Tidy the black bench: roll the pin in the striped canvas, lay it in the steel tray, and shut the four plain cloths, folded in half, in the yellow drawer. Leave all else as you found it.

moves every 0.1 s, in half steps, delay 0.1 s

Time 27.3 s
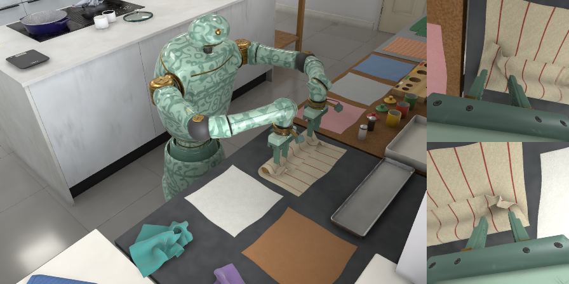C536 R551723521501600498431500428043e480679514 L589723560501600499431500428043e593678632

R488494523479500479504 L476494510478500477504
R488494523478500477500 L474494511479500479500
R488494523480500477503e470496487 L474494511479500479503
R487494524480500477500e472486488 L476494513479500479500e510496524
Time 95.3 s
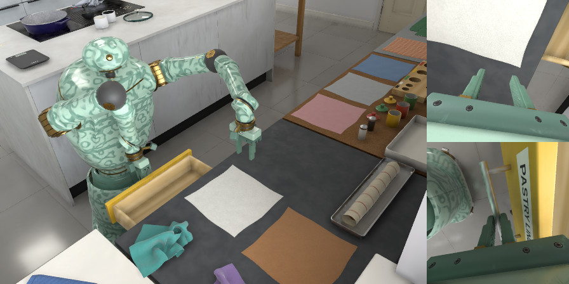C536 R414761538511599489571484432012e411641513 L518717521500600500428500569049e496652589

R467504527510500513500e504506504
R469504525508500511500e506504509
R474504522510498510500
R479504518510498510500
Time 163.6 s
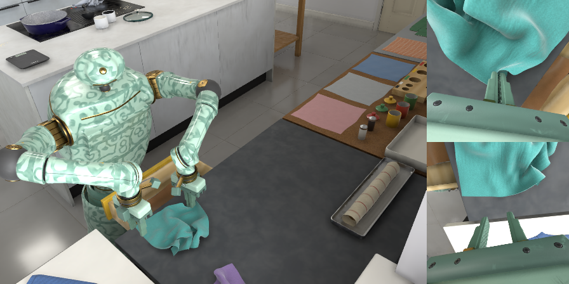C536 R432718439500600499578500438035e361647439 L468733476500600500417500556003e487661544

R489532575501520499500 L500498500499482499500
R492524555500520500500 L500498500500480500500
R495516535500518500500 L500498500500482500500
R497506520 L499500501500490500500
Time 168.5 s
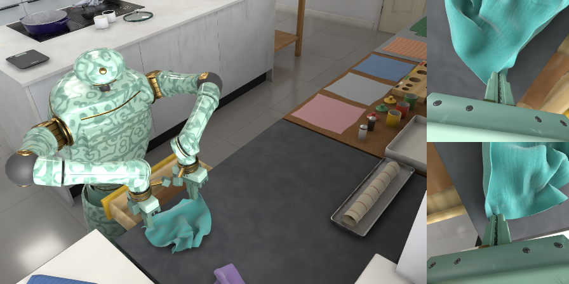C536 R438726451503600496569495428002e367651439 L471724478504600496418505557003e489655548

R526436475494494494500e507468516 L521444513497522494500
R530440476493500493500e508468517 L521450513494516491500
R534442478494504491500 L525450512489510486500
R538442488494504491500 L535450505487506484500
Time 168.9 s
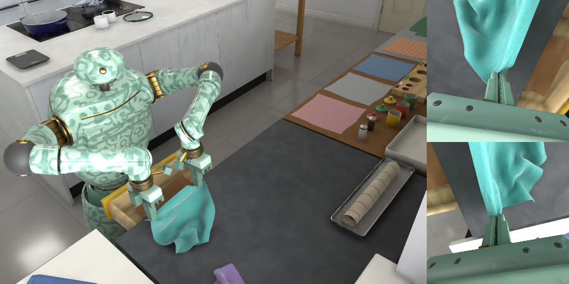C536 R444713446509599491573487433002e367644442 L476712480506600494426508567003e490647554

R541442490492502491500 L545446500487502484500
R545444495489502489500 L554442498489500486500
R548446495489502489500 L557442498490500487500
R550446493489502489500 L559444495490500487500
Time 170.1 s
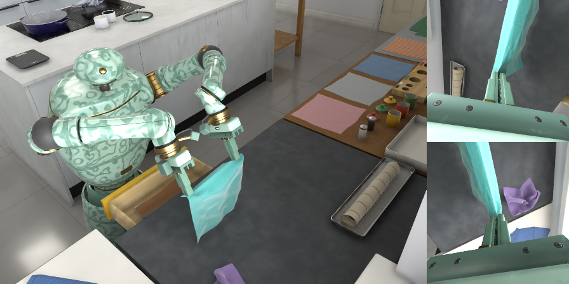C536 R476682439533590470565456438002e385636455 L509682474532590469435545562003e491638564

R563470467487500487500 L567470471487498487500
R557474469487500487500 L560474472487498487500
R548478472485500487500 L551478478489498486500
R534484478485502487500 L540482483489500486500
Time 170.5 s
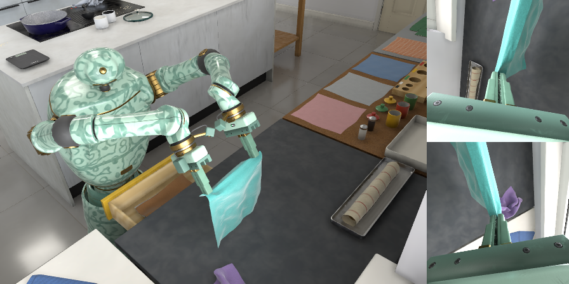C536 R490676433540584463561445442002e395639461 L523676468539583462439555557003e490640560

R524488485487502487500 L527486488487500487500
R511492492492500491500 L514492494
hold
hold
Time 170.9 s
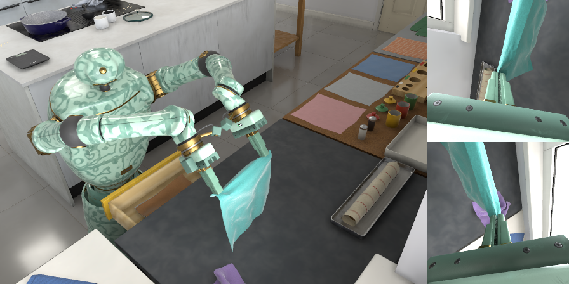C536 R496673430547577457556436447002e398641462 L529673465546577456444564553003e491641560

hold
hold
hold
hold
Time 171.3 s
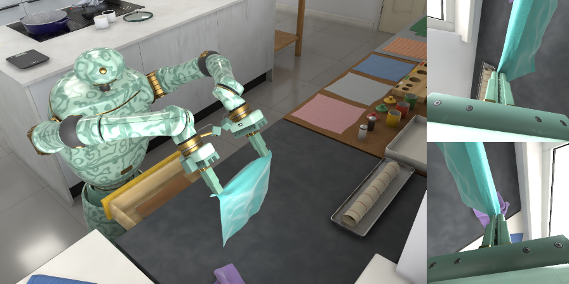C536 R496673430547577456556436447002e398641462 L529673465546577455444564553003e491641560

hold
R496508499500502503500 L500508503
R496518499501502504500 L499518504503498503500
R494530500503500503500 L499532504
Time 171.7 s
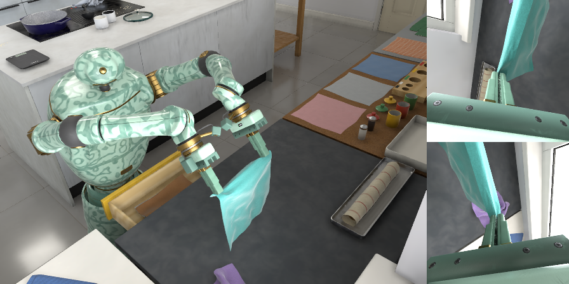C536 R495673430547577456556436447002e398641462 L529673465546577455444564553003e491641561

R493540501503500503500 L497540506504500504500
R491546503503502503500 L496546507504500504500
R490548504503500506500 L494548508504498504500
R484552510506500509500 L489550514507498507500
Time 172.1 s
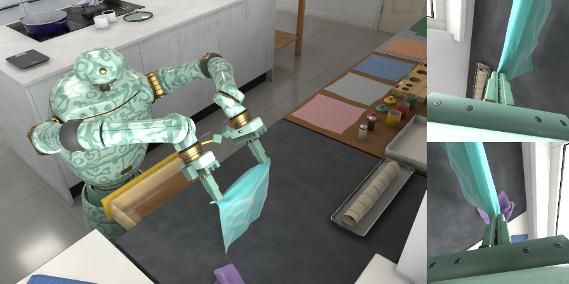C536 R495681430545579458557439445002e398643460 L528681465544579457443561555003e493644561

R479554515510502513500 L481552518511500511500
R469556525513502513500 L474556528513500513500
R462558532513500513500 L467560535513498513500
R456560535511500514500 L459562541513498513500
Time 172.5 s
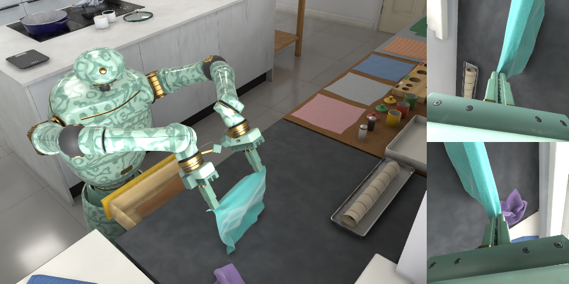C536 R491692434539585464561447442002e397645458 L525692469538584462439554558003e495646562

R453560538511500514500 L457560542514498514500
R453560541511500514500 L457558545514500514500
R453556541513500516500 L457556542514500514500
R454554539514502514500 L457554542514498514500
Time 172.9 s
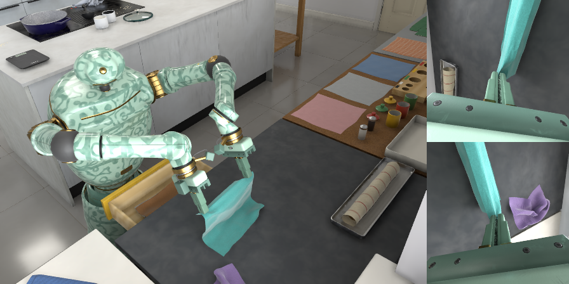C536 R483704442531591471566457438002e393647454 L516704477530591470435542563003e498648566

R456552538513502513500 L459552541514498514500
R454550539511500514500 L457550542514498514500
R453550541513500516500 L459548543513498513500
R453548541513500516500 L459546543513500513500
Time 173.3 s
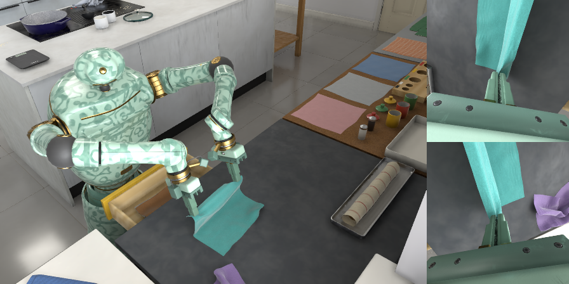C536 R474715450522595479569470435002e390649451 L507715485521595479431530566003e500651569

R454544539511500514500 L457544542514500514500
R456538538513502513500 L457538542514500514500
R456532538513502513500 L459532541513498513500
R454526539510500513500 L459526541511498511500
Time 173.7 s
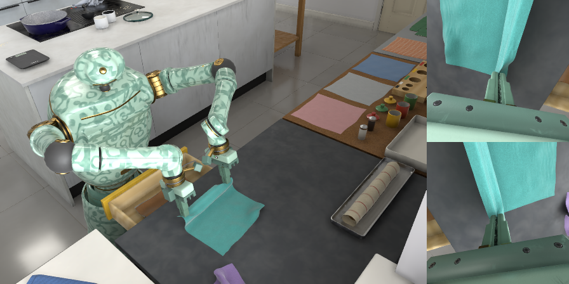C536 R465724458513598488571482432002e389652449 L498724494512598487429518568003e502654571

R454524539508500511500 L459524541511500511500
R454522539508500511500e493500496 L459520541511500509500
R456518538510500510500 L460518539510498507500
R464512529508500509500 L467514532508498509500
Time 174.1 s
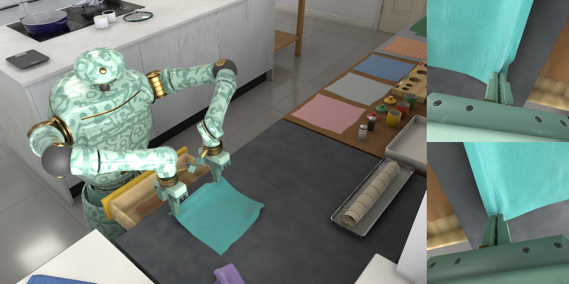C536 R457729466505600495572493431002e387653447 L490729502505600495428507569003e503655573

R473510521506500509500 L476510524508500509500
R484506510504500507500 L487504513506500506500
hold
hold
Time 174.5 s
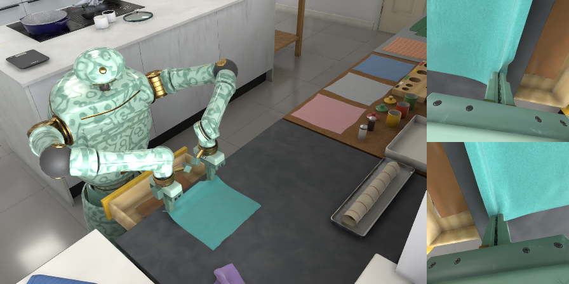C536 R452731471500600500573499432002e386653446 L485731506500600499428501569003e504656575

R496502501
L499502501
R496508501 L499506501
R494514503 L500512503
R494520503 L499520504
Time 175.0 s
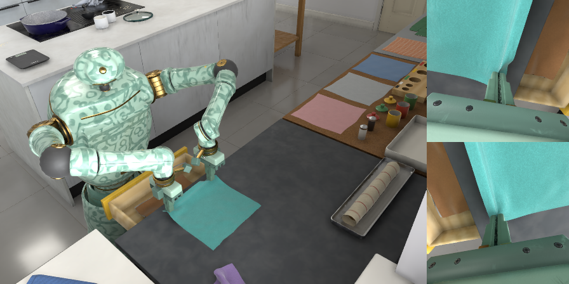C536 R452731471500600500573500431002e386653446 L485731507500600499428501569003e504656575

R494522500 L497524503
R494520500 L497522503
R494516503500500500511 L497516503501498501510
R491510506 L496508507
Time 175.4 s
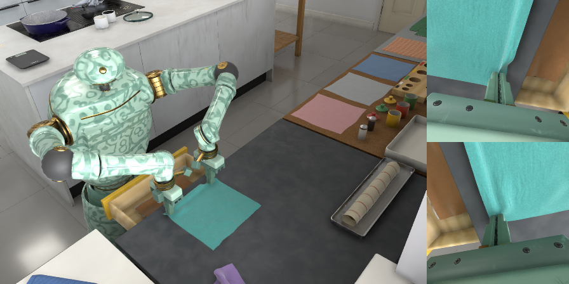C536 R451735471500600500573500431002e387656446 L485736507500600499428501569003e504659574

R490504507500500500507 L491504508500500500508
R489502508 L490502510
R491502508500500500507 L491502508501500499507
R493502507 L493502507
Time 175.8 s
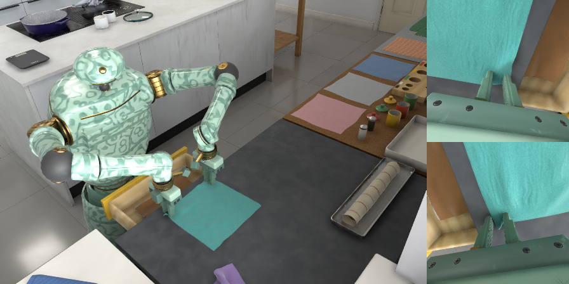C536 R450736472500600500573500431020e386656445 L483737508500600499428500569020e505659575

R493502507500500500506 L491502506500500500506
R493502507 L493502507
R493502507499500501505 L494502506501500501505
R494502506 L494502506
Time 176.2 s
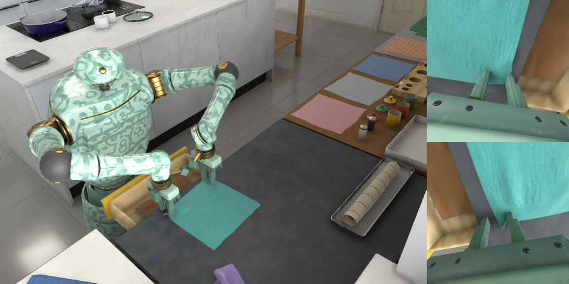C536 R448736474500600500573500431038e386656445 L482737509500600499428501569037e505659575

R494502506 L494502506
hold
hold
hold
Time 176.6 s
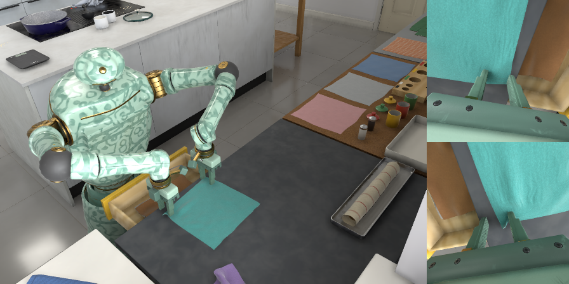C536 R448736474500600499573499431039e386655445 L481737510500600500427500569037e505659575

R499492501 L499492501
R499482501 L499482501500500500503
R499472501 L499470499
R501468499 L500466497
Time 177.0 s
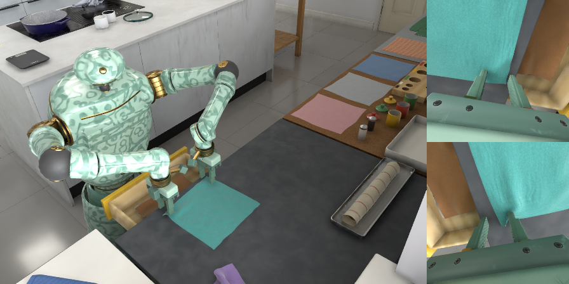C536 R448734474500600499573500431038e386654445 L481734510500600500428500569040e505658576

R511470489 L511470489
R523476478 L524476479
R539478462 L539478465
R550480451 L550480451
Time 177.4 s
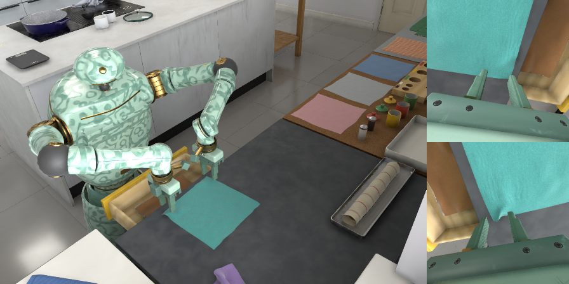C536 R451728471500600500573500431038e385652446 L485728507500600500427500569040e504655576

R556482448 L556482445
R554484450500500500500 L556484448
R543488458 L543488461
R530492471 L530492473
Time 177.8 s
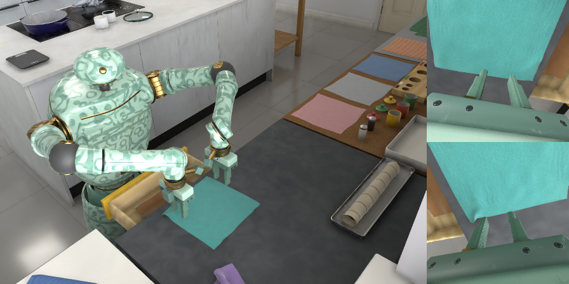C536 R463724460500600500573500431038e391653450 L497725496500600500427500569040e501655568

R514496486 L514496486
hold
L500498500
hold
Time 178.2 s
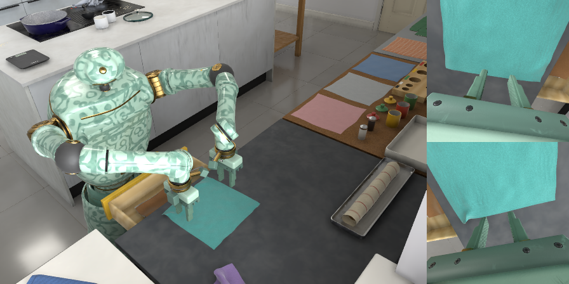C536 R466724457500600500573500431038e394654452 L499724493500600500428500569040e500656565

hold
R504506501500498500500 L500506503500498500500
R507516501500496500500 L501516504500496500500
R511528500500496500500 L504528504500494500500
R514534500500496500500 L504534504
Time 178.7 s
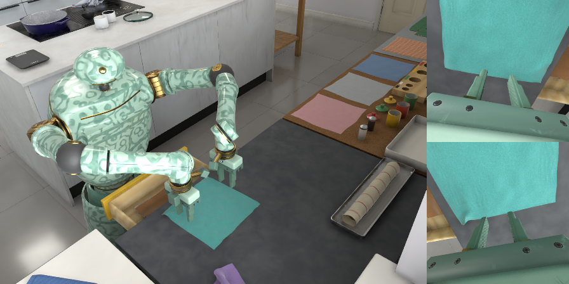C536 R466726457500600500574500432038e395655452 L500726493500600500427500568040e500657565

R513534502500496500500 L503534506500496500500
R508530500500496500500 L503530506500496500500
R504520499 L501522501
R500516500 L499516501
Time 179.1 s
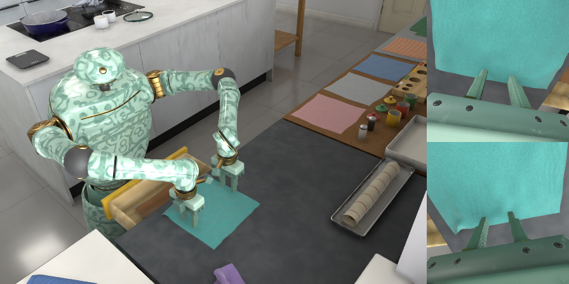C536 R469733457499600500576500435038e399660453 L501733494500600500424500565040e501661565

R499512501 L499512501
R499510501 L499510501
R499508501 L499508501
L499504501
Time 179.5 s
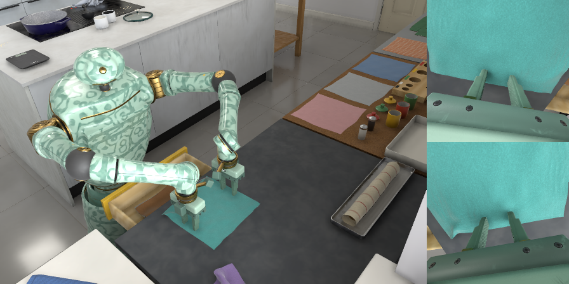C536 R469736457500600500576500435038e399662453 L501736494500600500424500565040e502662565

R499502501
L500502500
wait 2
R499502501500498500492 L500502500500500500490
L500502500500500500490
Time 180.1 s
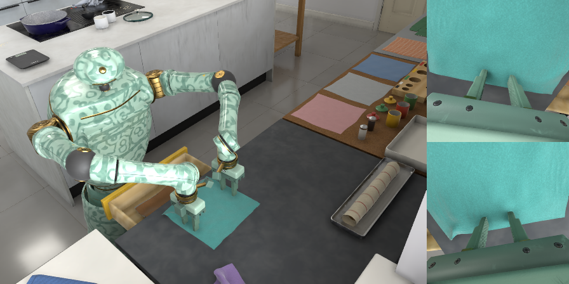C536 R469736457500600500576500435038e399662453 L501737494500600500424500565040e502663565

hold
L499502501
R500502500500502500493 L499502501500500500493
hold
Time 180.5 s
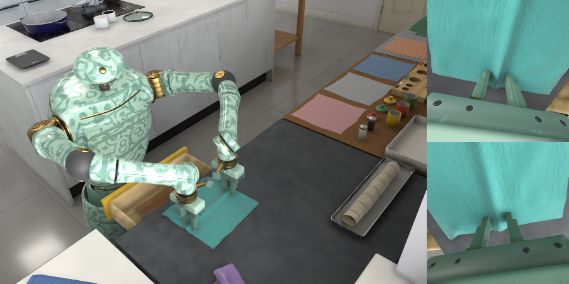C536 R469736457500600499576500435031e399662453 L501737494500600500424500565031e502663565

L499502501500500500490
hold
L500502500500500500510
hold
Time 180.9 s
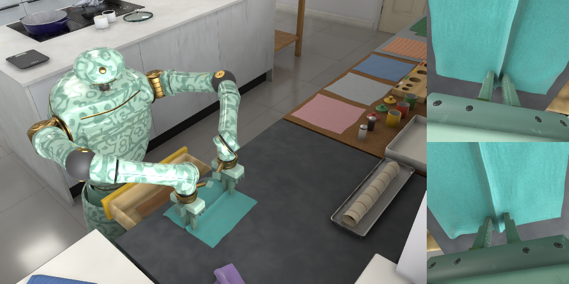C536 R469736457500600499576499435024e399662453 L501737494500600500424500565016e502663565

R499502501501500501503
hold
hold
R500502500500500500497
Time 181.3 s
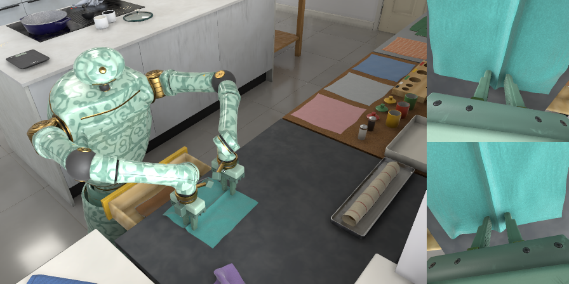C536 R469736457500600500576500435027e399662453 L501737494500600500424500565026e502663565

hold
hold
hold
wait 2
R499502501500500500503
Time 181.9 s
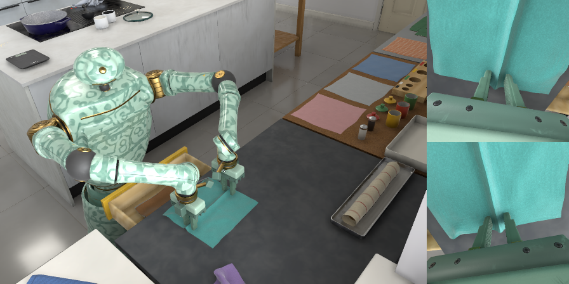C536 R469736457500600500576500435024e399662453 L501737494500600500424500565026e502663565

hold
hold
R500502500500500500497
hold
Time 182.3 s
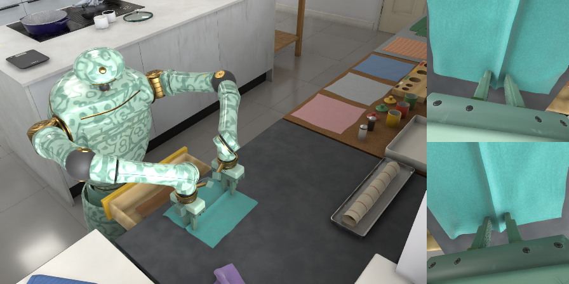C536 R469736457500600500576500435027e399662453 L501737494500600500424500565026e502663565

hold
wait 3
R499502501500500500503
hold
hold
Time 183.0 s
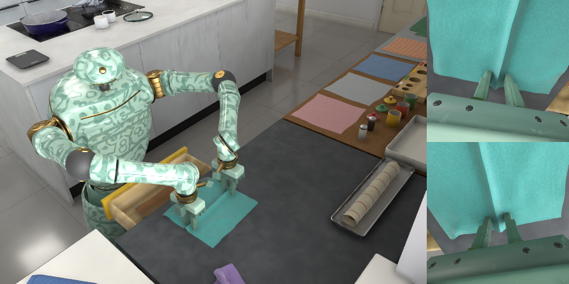C536 R469736457500600499576499435026e399662453 L501737494500600500424500565026e502663565

R500502500501500501497
hold
hold
hold
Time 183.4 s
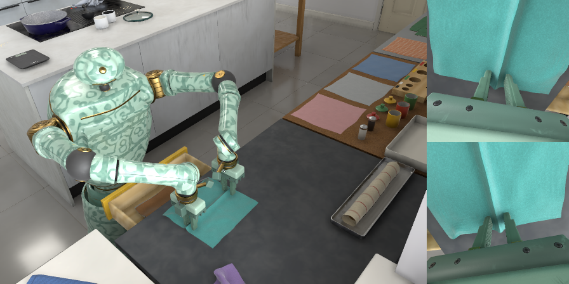C536 R469736457500600500576500435024e399662453 L501737494500600500424500565026e502663565

R499502501
hold
hold
R499502501500500500503
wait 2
R500502500500500500497
hold
